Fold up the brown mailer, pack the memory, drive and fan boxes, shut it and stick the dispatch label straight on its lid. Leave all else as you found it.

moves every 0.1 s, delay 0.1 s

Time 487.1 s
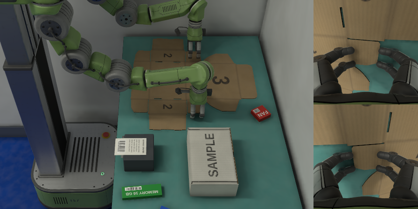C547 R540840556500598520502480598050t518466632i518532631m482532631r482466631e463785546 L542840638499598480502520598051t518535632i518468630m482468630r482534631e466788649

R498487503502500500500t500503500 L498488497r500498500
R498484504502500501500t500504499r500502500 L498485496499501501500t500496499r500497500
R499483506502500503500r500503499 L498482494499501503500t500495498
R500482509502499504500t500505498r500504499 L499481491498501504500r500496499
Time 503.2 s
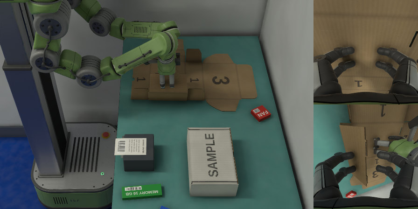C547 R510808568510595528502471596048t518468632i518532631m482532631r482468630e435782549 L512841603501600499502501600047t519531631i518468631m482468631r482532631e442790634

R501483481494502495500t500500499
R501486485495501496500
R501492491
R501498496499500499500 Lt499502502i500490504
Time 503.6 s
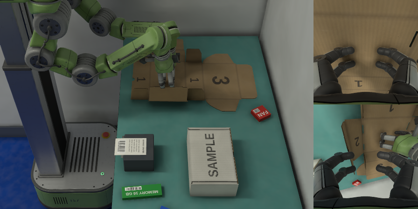C547 R510801561517596521502478598048t518468631i518532631m482532631r482468630e434780548 L512841603501600499502501600047t519531631i518468631m482468631r482532631e442790634

hold
hold
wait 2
R502501500
R504502500
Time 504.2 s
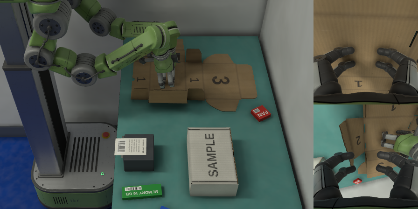C547 R510801560518596521502479598048t518468631i518532631m482532631r482468630e433780548 L512841603501600499502501600047t518531631i518468631m482468631r482532631e442790634

Lt500502502
hold
R501501500
Re496490500 Lt501502501
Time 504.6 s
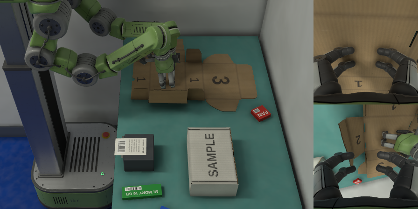C547 R511802560518596521502479598048t518468631i518532631m482532631r482468630e434780548 L512841603501600499502501600047t518531631i518468631m482468631r482532631e442790634

hold
Re497491500 Lm500497501
R503501500499500501500t500502499i500497500m500497500r500503500 L498511501500500501500
R512503501497500502500t500507499i500492500m500492500r500509500 L498504505497501501500
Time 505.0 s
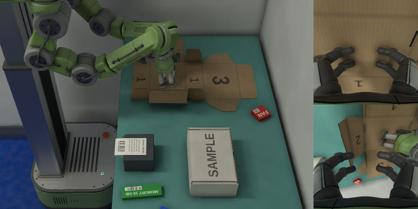C547 R511802560518596521502479598048t518468631i518532631m482532631r482468630e434779548 L512841603501600499502501600048t519532631i518468631m482468631r482532630e442790634

R523505503495500504500t500500501i500498500m500498500r500502500 L498496509492501501500
R535507506493500507500t500506498i500490497m500490497r500510497 L498488513489500501500t500501501i500493502m500501500
R542508508490500508500t500502500i500498500m500498500r500502500 L499480517488500501500i500502498m500502499r500503501
R546512509489499508500t500504500i500496501m500496501r500504501e552474512 L499481524490500501500t500499499i500508497m500503499r500500499e499499508
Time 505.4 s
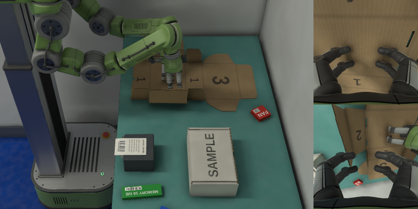C547 R523805561509599513503487599035t518474630i518524629m482524629r482476629e449774551 L512838606500599487503513599058t519533632i518459634m482466632r482533632e440790639

R545518509490499507500t500503501i500498502m500498502r500502502 L500487531494500500500i500508497
R535529507493500504500i500497500m500497500 L500492534497500500500
R523539505497500501500r500501500 L500496534
R511542503t500507496i500487494m500487494r500512494 L500497529r500500499
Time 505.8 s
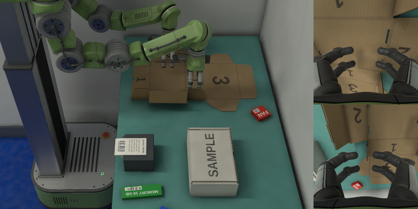C547 R539815564499600500503500600028t518477631i518522631m482522631r482478631e465770555 L512833619499598479503521598049t519532631i518467631m482468631r482532631e438790644

R504538502t500501500i500499500m500499500r500501500 L499498522
R500535502t500503499i500496498m500496498r500505498 L499498512
R499534502t500498502i500506503m500506503r500495503
R499531501
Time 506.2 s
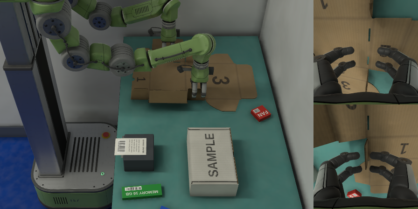C547 R541831566499600500503500600020t518481629i518516629m482516629r482483629e465776555 L512832627499598479503521598048t519532631i518467631m482468631r482532631e438790645

R499525501i500504502m500504502
R499514500
Rr500499500 L499500500
hold
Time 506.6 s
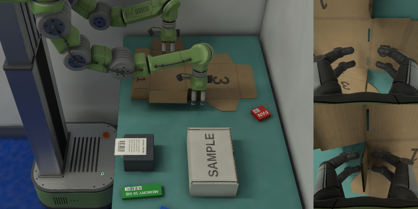C547 R542839566500600500503500600025t518479631i518521631m482521631r482479631e465778555 L512832626499598479503521598048t519532631i518467631m482468631r482532631e438790645

hold
hold
hold
R498499500
R497498500
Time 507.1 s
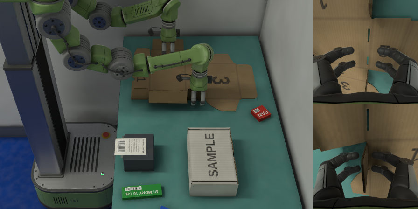C547 R541839566500600500503500600026t518479631i518521631m482521631r482479631e465779555 L512832627499598479503521598048t519532631i518467631m482468631r482532631e438790645

L499499499
R498499500
hold
hold
Rt500504500i500496500m500496500r500504500
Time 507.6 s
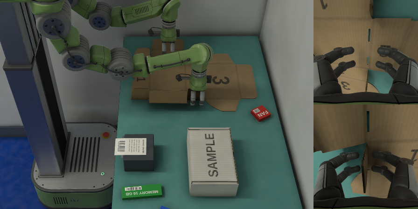C547 R541839566500600500503500600026t518479631i518521631m482521631r482479631e464779555 L512832626499598479503521598048t519532631i518467631m482468631r482532631e438790645

Rt500506500i500495500m500495500r500505500
Ri500495500m500495500r500505500
Rt500503500i500495500m500495500r500505500
Rt500502500i500495500m500495500r500505500
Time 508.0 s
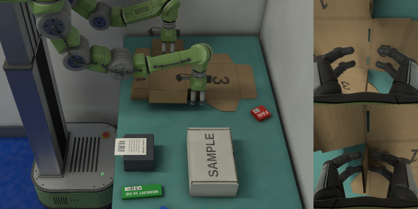C547 R541839566500600500503500600014t518485631i518515631m482515631r482484631e464779555 L512832626499598479503521598048t519532631i518467631m482468631r482532631e438790645

Rt500503500i500495500m500495500r500505500
Rt500503500i500495500m500495500r500505500
Rt500504500i500495500m500495500r500505500
Rt500504500i500495500m500495500r500505500
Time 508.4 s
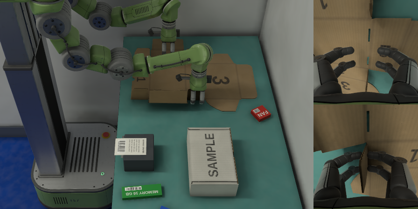C547 R541839566500600500503500600005t518488631i518509631m482509631r482490631e464779555 L512832626499598479503521598048t519532631i518467631m482468631r482532631e438790645

Rt500504500i500495500m500495500r500505500
Rt500504500i500500499m500500499r500500499
Rt500500499i500497498m500497498r500503498
Rt500502498i500494496m500494496r500506496
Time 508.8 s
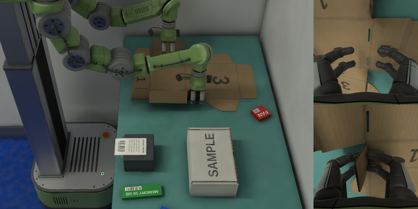C547 R541839566500600500503500600001t518492631i518508631m482508631r482491631e464779555 L512832626499598479503521598048t519532631i518467631m482468631r482532631e438790645

Rt500504497i500491495m500490495r500509495
Rt500504497i500491495m500491495r500509495
hold
hold
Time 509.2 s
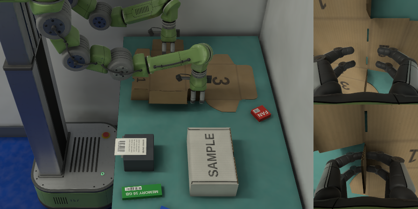C547 R541839566500600500503500600000t518492630i518507630m482507631r482492630e464779555 L512832626499598479503521598048t519532631i518467631m482468631r482532631e438790645

hold
B499498500
B493490500
B485477500
R497499497500500500500 B477465500
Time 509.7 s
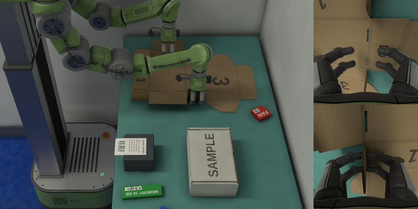C547 R540839564500600500503500600000t518492630i518507630m482507630r482492630e461779551 L511833625499598479503521598048t519532631i518467631m482468631r482532631e435790641

B473459500
B474461500
B480470500
B490484500
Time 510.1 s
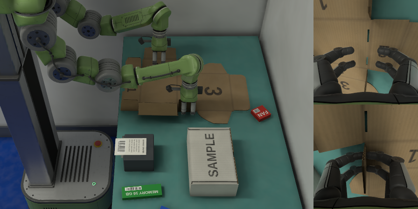C547 R528839546500600501503499600000t518492630i518507630m482507630r482492630e451779535 L499832606500598480503520598048t519532631i518467631m482468631r482532631e425790625

hold
hold
hold
hold
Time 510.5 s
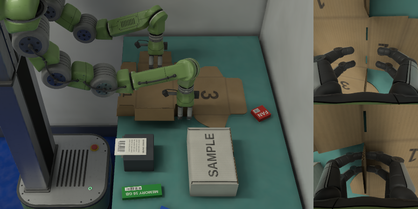C547 R528839546500600500503500600000t518491630i518506630m482507630r482492630e451779535 L499833606499598479503521598048t519532631i518467631m482468631r482532631e425790624

hold
hold
hold
hold
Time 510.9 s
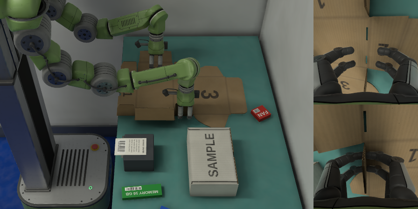C547 R527839545500600500503500600000t518491630i518506630m482507630r482492630e451779534 L498832605499598480503520598048t519532631i518467631m482468631r482532631e424790624

hold
hold
hold
Rt500502499i500495497m500494497r500506497
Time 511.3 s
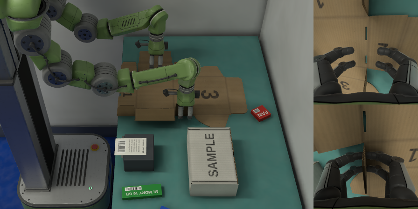C547 R528839545500600500503500600000t518491630i518506630m482507630r482492630e451779534 L499832605499598479503521598048t519532631i518467631m482468631r482532631e424790624

Rt500501499i500499499m500499499r500502499
Rt500499500i500501500m500501500r500499500
Rt500498500i500501500m500501500r500498500
Rt500498500i500502500m500502500r500498500
Rt500497500i500502500m500502500r500498500
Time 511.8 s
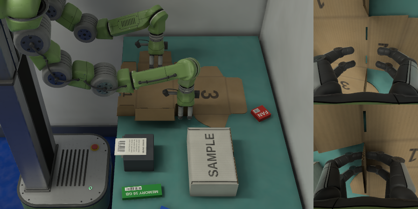C547 R527839545500600500503500600003t518489630i518508631m482508631r482490631e451779534 L499832605499598479503521598048t519532631i518467631m482468631r482532631e424790624

Rt500494500i500509500m500508500r500493500
Rt500489501i500514500m500513500r500488500
Rt500485501i500517500m500517500r500484500
Rt500484502i500517500m500517500r500484500
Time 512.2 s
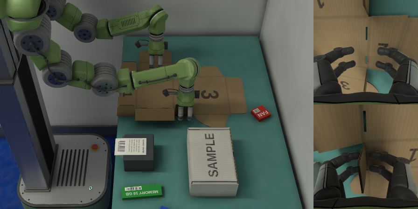C547 R527839545500600500503500600027t518478631i518520631m482520631r482479631e451779534 L499832605499598479503521598048t519532631i518467631m482468631r482532631e424790624

Rt500490501
hold
R499496500 L499499503
R499488499r500499500 L499499511
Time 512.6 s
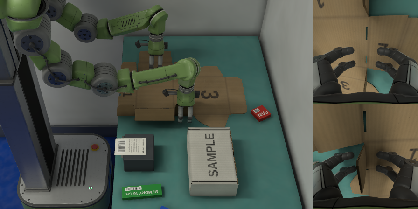C547 R527839545500600500503500600048t518468632i518532631m482532631r482469631e451779534 L499832606499598479503521598048t519532631i518467631m482468631r482532631e424790624

R499477499t500500499 L499498521
R499467499500499500500 L498497533500499500500
R496463502 L498497541
R489470514500499500500 L498498546
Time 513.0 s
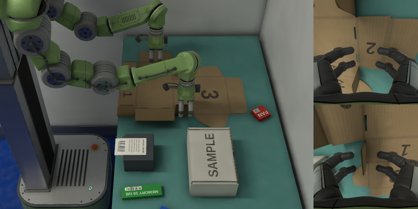C547 R527827545500600500502500600048t518468631i518532631m482532631r482468631e451775534 L498832618499598479502521598048t519532631i518467631m482468631r482532631e424789627

R480481527 L499501547
R471495538 L499507543
R466506541 L499512536
R463517535 L499513528
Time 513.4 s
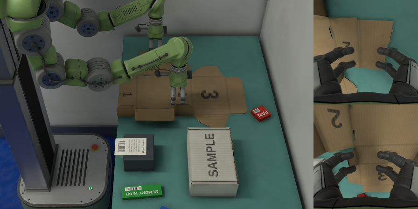C547 R516823559501600500502500600048t518468631i518532631m482532631r482468631e443777539 L498834636499598479502521598048t519532631i518467631m482468631r482532631e425788632

R463525526 L500510519
R465530518 L500504509501499499500
R468530513
R474524509
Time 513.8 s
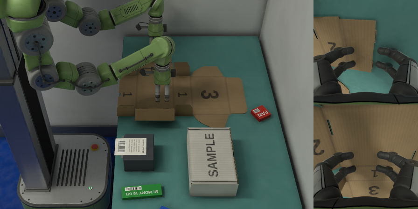C547 R502835568500600500502500600048t518468631i518532631m482532631r482468631e431786540 L498837642500598479501521598048t519532631i518467631m482468631r482532631e425789634

R482517507
R492508503
R497502501
hold
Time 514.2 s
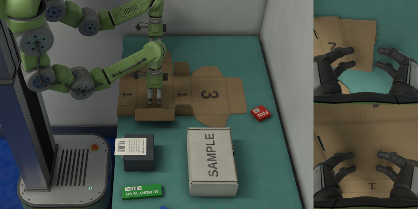C547 R497839570500600500502500600048t518468631i518532631m482532631r482468631e427788539 L498837642500598479501521598048t519532631i518467631m482468631r482532631e425789634

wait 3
R499499499 L499499499
hold
L498499499
R499499499
L499499499
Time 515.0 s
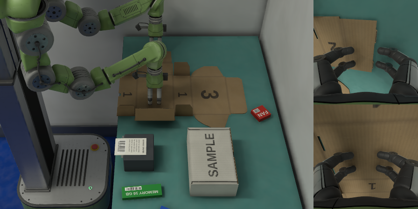C547 R497839570500600500502500600048t518468631i518532631m482532631r482468631e427788539 L498837641500598479501521598048t519532631i518467631m482468631r482532631e425789633

hold
R499502499 L499501499
R499505500 L499504499
R499507500 L498505499
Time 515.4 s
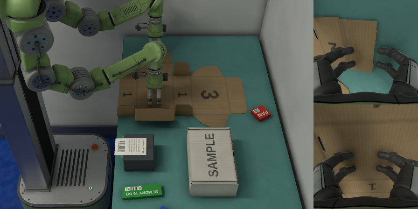C547 R497840570500600500502500600048t518468631i518532631m482532631r482468631e427789539 L498838641500598479501521598048t519532631i518467631m482468631r482532631e425789633

R498507500 L498506499
R498508500 L498506499
R498509499 L499505499
R498510499t500501500 L499504498
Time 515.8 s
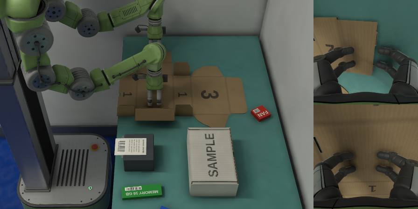C547 R497842570501600500502500600048t518467630i518532630m482532630r482468630e427789539 L497840641500598479501521598048t519532631i518467631m482468631r482532631e424790633

L500502496
L500502493
Rt500501501i500501502 L500501491t499500500
L500499493498500501500
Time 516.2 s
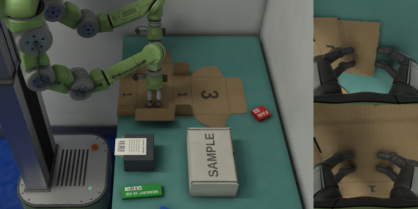C547 R497842570501600500502500600048t518467630i518531629m482532630r482467630e427789539 L497841639500598480501520598049t519533630i518467631m482468631r482532630e424791632

Rm500501502r500501502 L500496496497500501500
Rt500502502 L500491497495500500500t500498500r500498500
Ri500502503 L500487497493500500500t500497500
Rm500502502r500501502 L500484496491500500500t500496499r500497500
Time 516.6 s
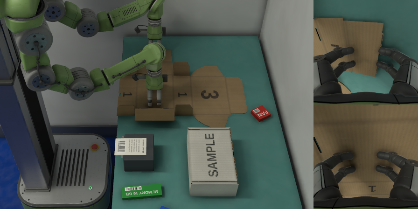C547 R497842570501600500502500600048t518468630i518531630m482531630r482467630e427789539 L497837638500596474501526596051t518535631i518467631m482468631r482534631e425789633

Rr500501502 L500482494490500500500r500496500
Rm500502502 L500481490492500500500t500495499
Ri500503503r500501502 L500481486t501494499
L500483482t501494498r500495499
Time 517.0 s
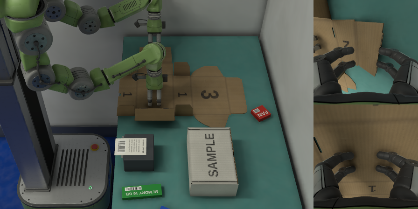C547 R497842570501600500502500600047t518468631i518531630m482531630r482467630e427789539 L497829636501594465501535594051t518535631i518467631m482468631r482534631e426787635

Rm500503502 L500485479t501493498r500494499
L499488476
Ri500504503 L499492474t500495500
Rm500503502 L499496474t500497502
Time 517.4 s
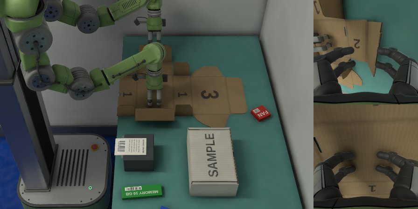C547 R497842570501600500502500600047t518469631i518531630m482531631r482468630e427789539 L497823628501594465501535594045t519529628i518467631m482468631r482529628e425785632

Rr500501502 L499499475r500500503
Ri500504503m500503502r500501502 L499506480499500501500t500501504r500502503
Rt500500501m500503502 L500515487500500501500t499503504r500504503
Rt500499501 L500525495t499505504r500507504
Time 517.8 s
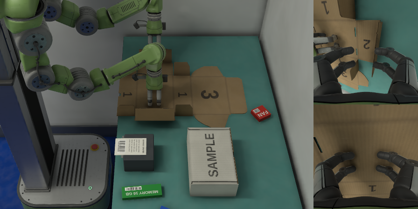C547 R497842570501600501502499600047t518469631i518532631m482532631r482469631e427789539 L497822621501594466501534594040t519523628i518467631m482468631r482523627e425786630

L499535502t499508505r500510505
L501531506499500500500t500504501r500504501
Rt499498501 L500529505t500502500r500501499
Ri500504503m500503501r500500502 L501520502501500500500t500501500
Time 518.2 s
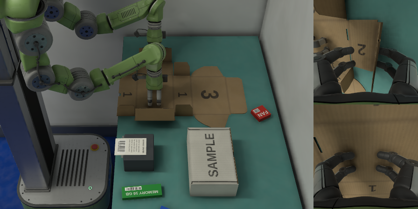C547 R497842570501600501502499600047t518469631i518532631m482532631r482468631e427789539 L497836622499594465501535594049t518532632i518467631m482468631r482533632e423792630

L501509500503500500500
Rt500498502 L500496497504500499500t501500500r500499499
L500486494
L500478491499500500500
